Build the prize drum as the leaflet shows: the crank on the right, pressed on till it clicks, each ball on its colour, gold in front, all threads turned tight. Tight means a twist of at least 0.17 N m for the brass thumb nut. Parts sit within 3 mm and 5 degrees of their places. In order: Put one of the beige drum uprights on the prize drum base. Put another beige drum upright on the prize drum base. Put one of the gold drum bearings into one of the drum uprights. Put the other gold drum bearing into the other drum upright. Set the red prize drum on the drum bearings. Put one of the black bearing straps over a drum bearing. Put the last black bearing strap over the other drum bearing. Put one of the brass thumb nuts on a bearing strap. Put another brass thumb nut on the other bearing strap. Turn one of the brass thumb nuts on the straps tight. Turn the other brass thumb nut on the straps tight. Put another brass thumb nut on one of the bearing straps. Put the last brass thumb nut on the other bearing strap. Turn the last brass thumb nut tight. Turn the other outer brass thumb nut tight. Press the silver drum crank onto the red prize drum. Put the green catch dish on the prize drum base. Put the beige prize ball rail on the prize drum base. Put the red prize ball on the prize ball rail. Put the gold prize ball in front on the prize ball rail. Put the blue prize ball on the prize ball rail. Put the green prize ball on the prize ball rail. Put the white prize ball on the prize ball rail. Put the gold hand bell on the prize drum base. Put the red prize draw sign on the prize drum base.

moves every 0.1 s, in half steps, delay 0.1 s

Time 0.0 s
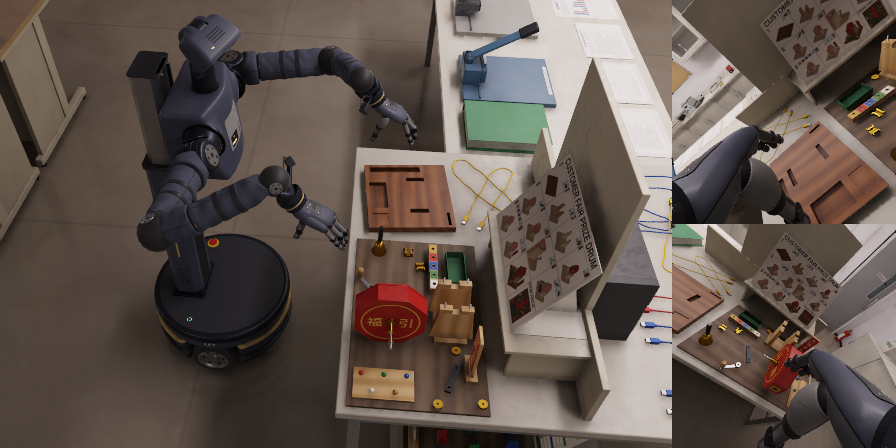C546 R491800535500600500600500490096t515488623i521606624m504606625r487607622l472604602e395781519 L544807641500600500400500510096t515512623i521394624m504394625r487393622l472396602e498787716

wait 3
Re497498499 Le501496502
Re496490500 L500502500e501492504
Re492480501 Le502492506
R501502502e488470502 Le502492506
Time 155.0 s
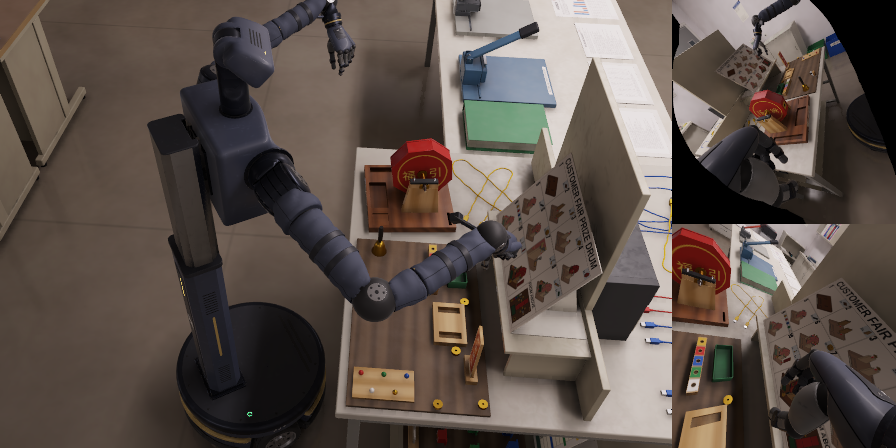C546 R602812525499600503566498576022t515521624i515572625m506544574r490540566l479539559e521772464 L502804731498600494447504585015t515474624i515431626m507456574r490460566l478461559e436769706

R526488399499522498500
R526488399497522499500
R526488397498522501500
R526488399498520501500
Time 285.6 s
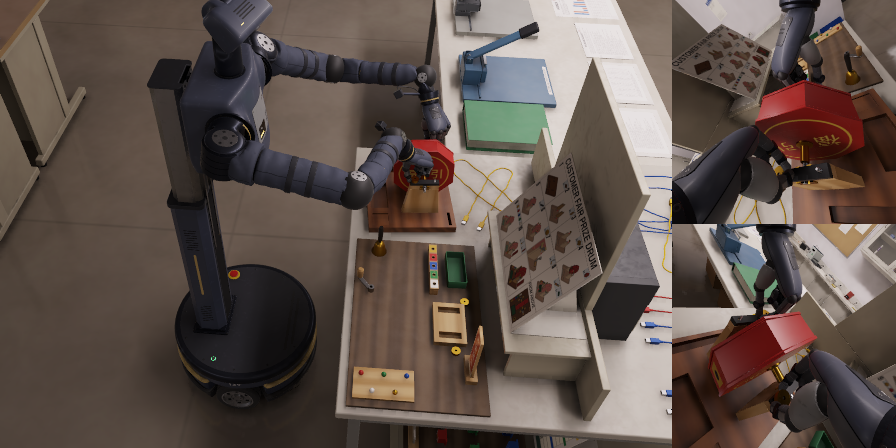C546 R563834630500600500589500546009t515529624i515561625m506544563r490542557l478541552e512769545 L578834667500600500461500592000t516460622i517447622m507456564r490458557l478459552e498795716

Rt494496500i500504500 L502500499501452502500t499515503i498484503
Rt497496500i499505500 L501502502501442502500t499513502i498485502
Ri500503500 L501502502500444500500m499500502l500500502
Rt502499500i500503500m500500502r500500503l501500502 L500500500499462498500t500501500i500499500
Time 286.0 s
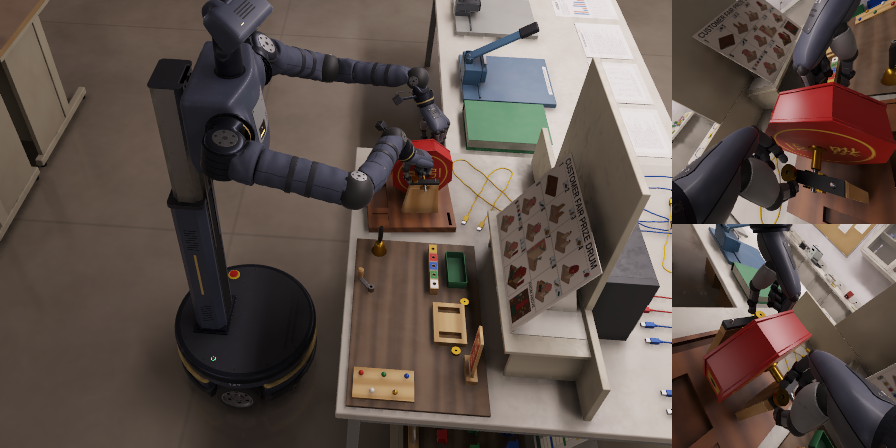C546 R563834630500600500589500546016t508524624i515566625m507543564r490541557l478540552e512769545 L578834668499600500432500573017t515476625i515430625m507456573r490459566l479461558e494796719

Rt504501500m500500506r500499504l501500503 Li500502500
Rt505502500l501499503
Rt504501500i499501500m499500506r500500505l500500502
Rt503501500i500501500m499500502l500500502
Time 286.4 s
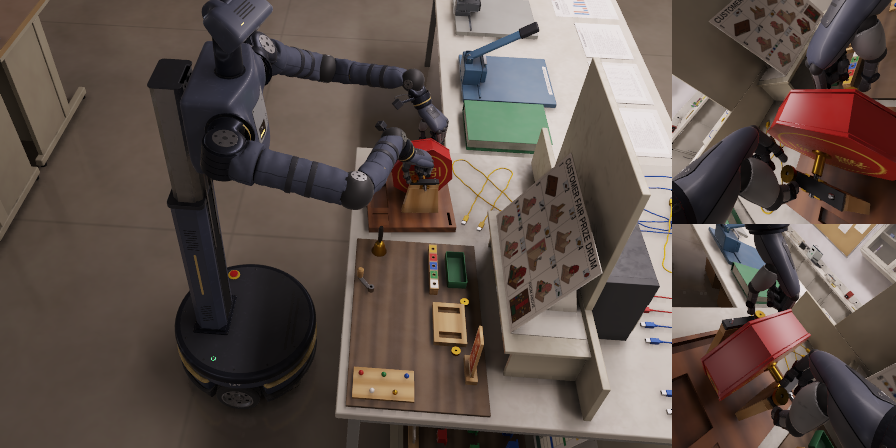C546 R563834630500600500589500546017t512524624i515568625m507543570r490540561l479540555e512769545 L578834667500600500424501565017t515476625i515430626m506457574r490459566l479461559e492797720

Rm500500502l500500502
Rm500500502r500500502
R498500501r500500502l500500502
Rm500501502
R498500501
hold
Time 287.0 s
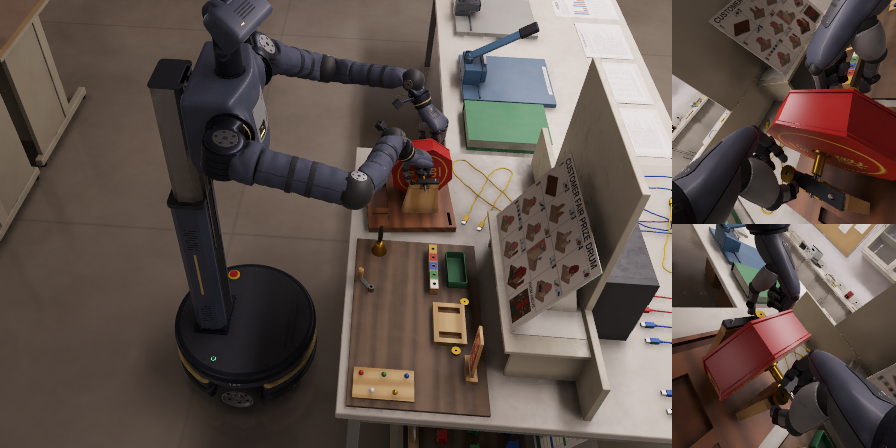C546 R563834630500600500589500546017t514525624i515569625m506543573r490540566l478540559e512769545 L578834667500600500424500565017t515476625i515430626m506457574r490459566l479461559e492797720

Rl501499501
Lt500495500i500505500
L498500501t500494500
L497500503t500494500i500506500
L499500503501502502500t499500500i500506500
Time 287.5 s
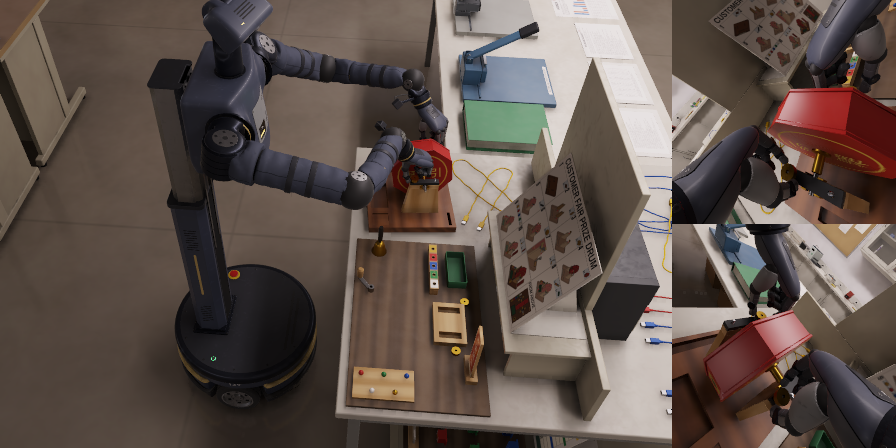C546 R563834630500600500589500546017t514525624i515569625m507544574r490540566l479539560e512769545 L578834668500600500424500565012t516472625i515434626m506457574r490459566l479461559e492797720

Lt500497499i500504499
Lt500490497i501509497m500500498r500500499l500500499
L498500501502504499500t501483495i502513495m500500497r500500497l501500497
L500500500500526500500t501482494i502514495
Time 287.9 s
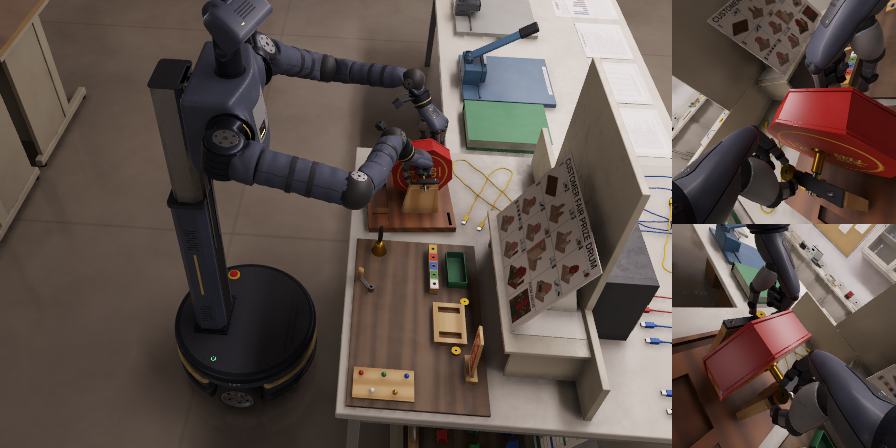C546 R563834630500600500589500546017t514525624i515569625m507544574r490540566l479539560e512769545 L578834668500600500425500566010t515472625i515436625m506457573r490459565l478461559e492797720

L501500497500550500500t501483495i502515495m500500497r500500497
L500500496500560500500m500500497r500500497l501500498
L500500496500562500500m500500497l500500498
L501498497500564500500t498490497i502510497m500500497r500500497l500500498
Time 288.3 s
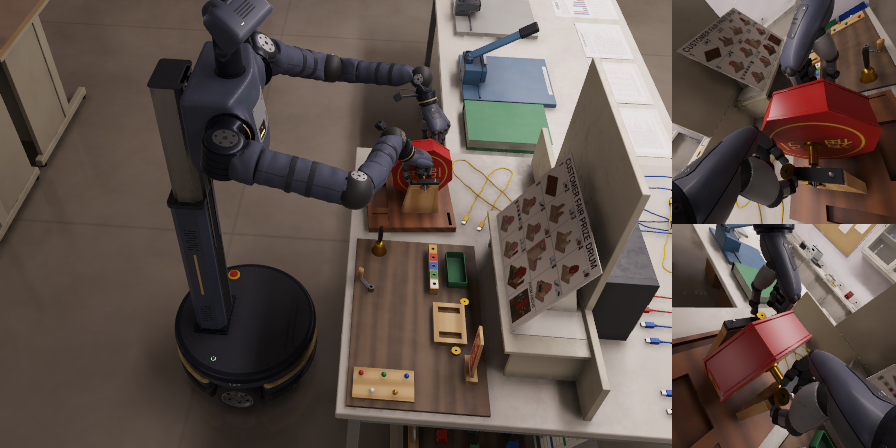C546 R563834630500600500589500546017t514525624i515569625m507544574r490540566l479539560e512769545 L578834668500600501454499589008t518469624i515437625m506456569r490459562l479461556e496795718

L499498498500560500500t497488497i502512497m500500497r500500497l500500498
L499498498498538501500t495487496i502513496m500500497l500499498
Lt495485495i503515495m500500497r500499497l500499498
Lm500500497
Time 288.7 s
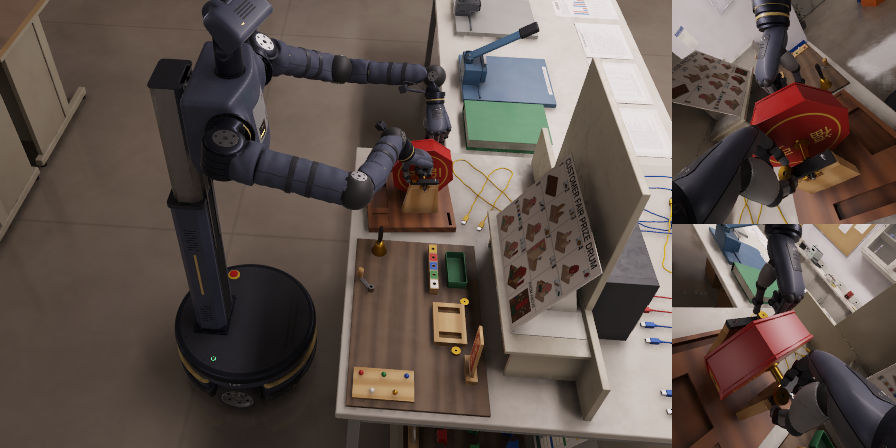C546 R563834630500600500589500546017t514525624i515569625m507544574r490540566l479539560e512769545 L578834667499600500487500599006t517469624i516438625m506456566r490460559l479460553e503792711

Lt499486496i502513496m500499498l500499499
Lt499488496i501511496
L502500499502500499500t499494499i500505499
Lt500501500i501500500m500501501l500501501
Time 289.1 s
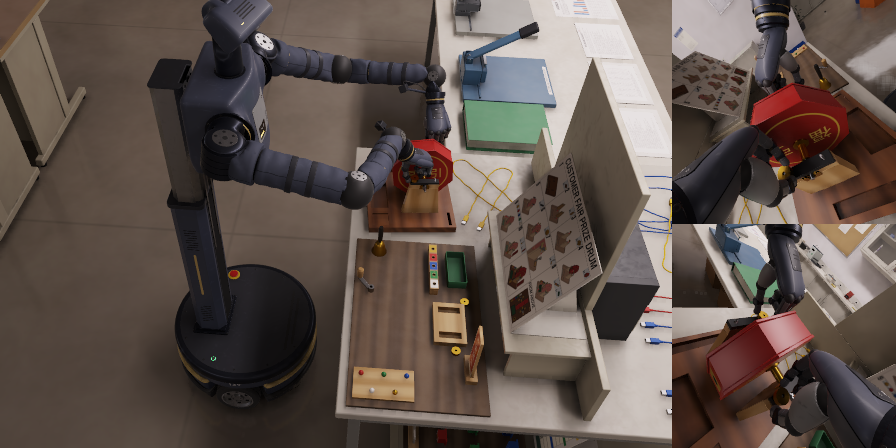C546 R563834630500600500589500546017t514525624i515569625m507544574r490540566l479539560e512769545 L578834667499600500487500599006t516468624i516439625m506455563r490459557l478459552e503792711

L503500501500478500500t500502500i500498500
L503502501500446500500t500503500i500497500
L501502502500428500500i500497500
L498500501499424498500t499501500i500498500
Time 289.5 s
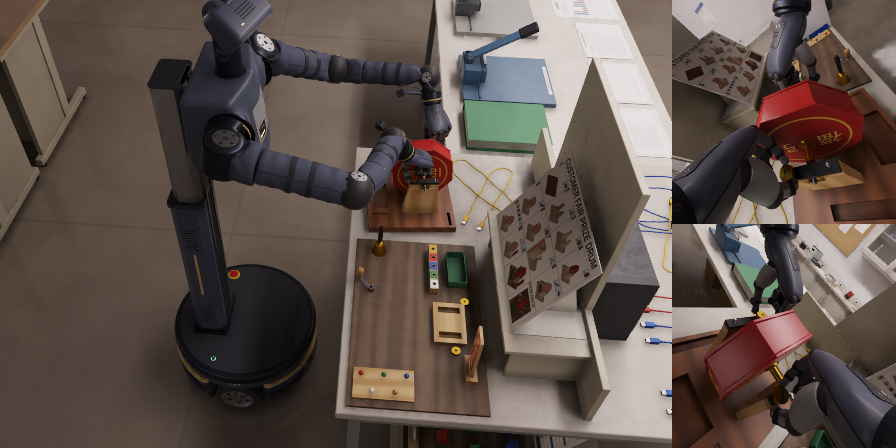C546 R563834630500600500589500546017t514525624i515569625m507544574r490540566l479539560e512769545 L578834667499600501462499592011t517472624i516435625m506457564r490459557l478460552e500794714

L500500500499424498500i500499500
L499500498500424500500
L499500498500446500500
L500500500500478500500
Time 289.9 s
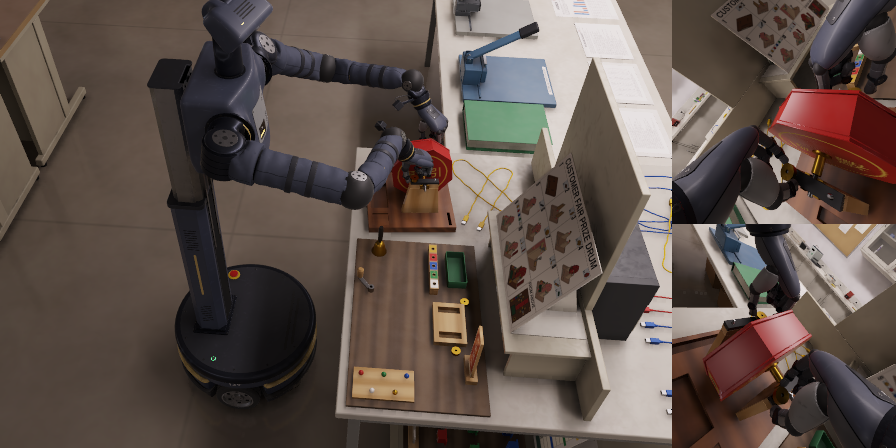C546 R563834630500600500589500546017t514525624i515569625m507544574r490540566l479539560e512769545 L578834667500600500419500558013t516473624i516434625m506457564r490459557l478460552e492797720

hold
L500500500500500500500
Lt499498500i499500500m500500506r500501505l501501504
Lt499495500i499503500m500500510r500501509l501501507
Lt499497500
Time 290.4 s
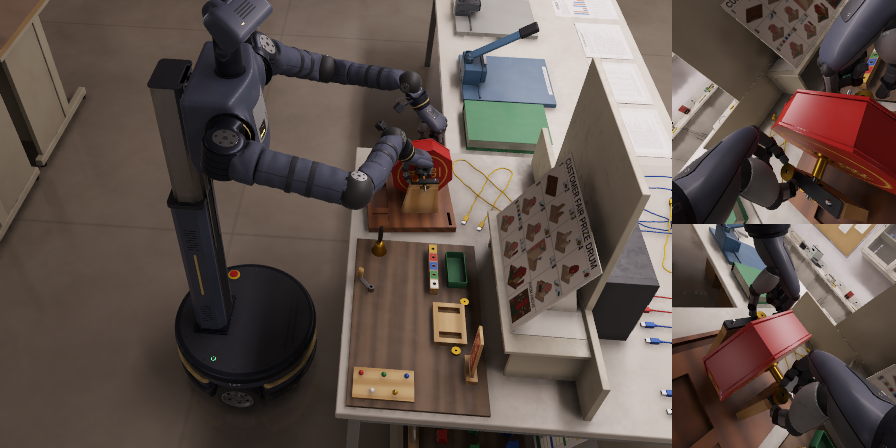C546 R563834630500600500589500546017t514525624i515569625m507544574r490540566l479539560e512769545 L578834667500600500416500554013t516473624i516434625m506457565r491459558l478460553e491798721

Lt499500500i500504500
L500500500500502500500t500495499i500503499
Lt501489497i501508498m500500498r500500498l500500498
L501500502500502500500t501483495i502513496m500500497r500500497
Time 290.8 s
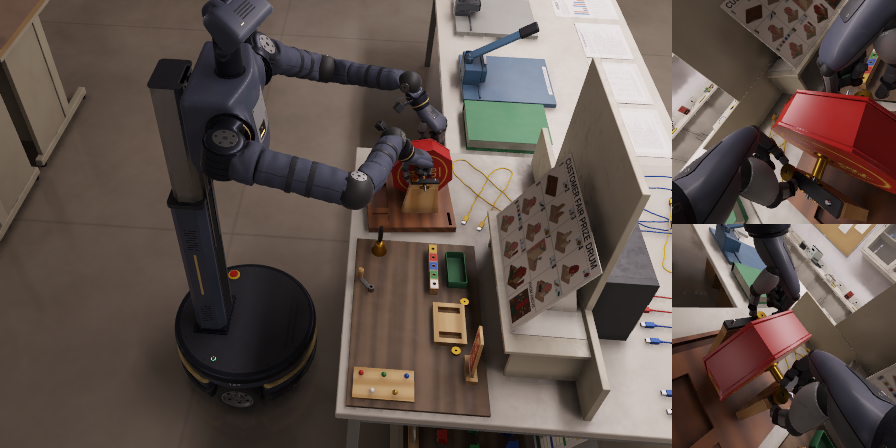C546 R563834630500600500589500546017t514525624i515569625m507544574r490540566l479539560e512769545 L578834667500600500416500555011t515472625i515435625m506457574r490460566l479461559e491798721

L500500500500520500500t501483495i502514496m500500497l501500497
L500500500500544500500i502515495m500500497r500500497l501499497
L502498499500558500500m500500497r500500497
L502498499500562500500m500500497l500500498
